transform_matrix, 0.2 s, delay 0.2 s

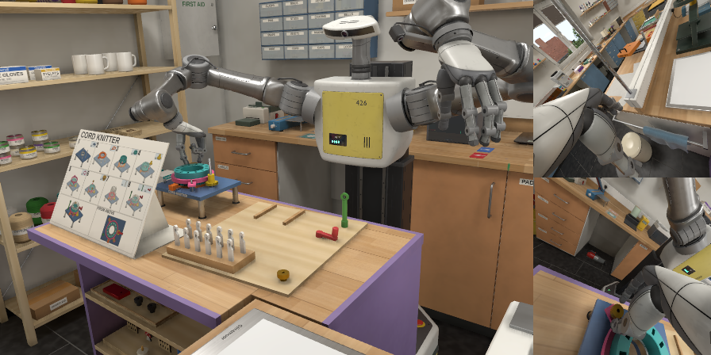R 433 -434 975, 0 0 -100, -96 27 0, 19, tips 14 26 135, 16 75 136, 7 47 81, -11 43 71. L 681 463 1196, 0 0 -100, -72 -69 0, 104, tips 9 10 133, 25 -112 135, 7 -113 135, -11 -113 131. Base. Camera 1480 651 1362, -77 -57 -30, -58 81 -5
right matrix: -0.272 -0.962 0.000 0.433 -0.962 0.272 0.002 -0.434 -0.002 0.000 -1.000 0.975; gripper: 0.019; thumb: 0.014 0.026 0.135; index: 0.016 0.075 0.136; middle: 0.007 0.047 0.081; ring: -0.011 0.043 0.071
left matrix: 0.695 -0.719 -0.002 0.681 -0.719 -0.695 0.003 0.463 -0.004 0.000 -1.000 1.196; gripper: 0.104; thumb: 0.009 0.010 0.133; index: 0.025 -0.112 0.135; middle: 0.007 -0.113 0.135; ring: -0.011 -0.113 0.131
base: 0.000 0.000 0.000

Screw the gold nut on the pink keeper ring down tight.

right matrix: -0.272 -0.962 0.000 0.432 -0.962 0.272 0.002 -0.434 -0.002 0.001 -1.000 0.966; gripper: 0.018; thumb: 0.015 0.028 0.134; index: 0.016 0.075 0.135; middle: 0.007 0.047 0.080; ring: -0.011 0.044 0.071
left matrix: 0.695 -0.719 -0.002 0.681 -0.719 -0.695 0.002 0.463 -0.003 0.000 -1.000 1.195
